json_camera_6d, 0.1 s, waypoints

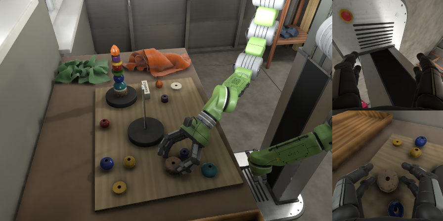R 19 157 782, -64 77 -2, -63 -51 58, 63, tips 18 -39 147, 18 40 147, -18 40 147, -18 -40 147. L 418 264 1184, 24 28 93, -18 -93 33, 126, tips 18 74 147, 18 -74 147, -18 -74 147, -18 74 147. Base. Camera 1489, 0 -75 -66
{"right": {"position": [0.019, 0.157, 0.782], "rotation": [-0.433, -0.383, -0.816, -0.633, -0.515, 0.578], "gripper": 0.063, "thumb": [0.018, -0.039, 0.147], "index": [0.018, 0.040, 0.147], "middle": [-0.018, 0.040, 0.147], "ring": [-0.018, -0.040, 0.147]}, "left": {"position": [0.418, 0.264, 1.184], "rotation": [-0.953, 0.248, 0.176, -0.180, -0.927, 0.328], "gripper": 0.126, "thumb": [0.018, 0.074, 0.147], "index": [0.018, -0.074, 0.147], "middle": [-0.018, -0.074, 0.147], "ring": [-0.018, 0.074, 0.147]}, "base": [0.000, 0.000, 0.000]}

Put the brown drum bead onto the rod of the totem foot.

{"right": {"position": [0.019, 0.160, 0.785], "rotation": [-0.432, -0.389, -0.814, -0.633, -0.512, 0.581], "gripper": 0.053, "thumb": [0.018, -0.033, 0.147], "index": [0.018, 0.033, 0.147], "middle": [-0.018, 0.033, 0.147], "ring": [-0.018, -0.033, 0.147]}, "left": {"position": [0.418, 0.264, 1.185], "rotation": [-0.955, 0.239, 0.175, -0.172, -0.929, 0.329], "gripper": 0.126, "thumb": [0.018, 0.074, 0.147], "index": [0.018, -0.074, 0.147], "middle": [-0.018, -0.074, 0.147], "ring": [-0.018, 0.074, 0.147]}, "base": [0.000, 0.000, 0.000]}
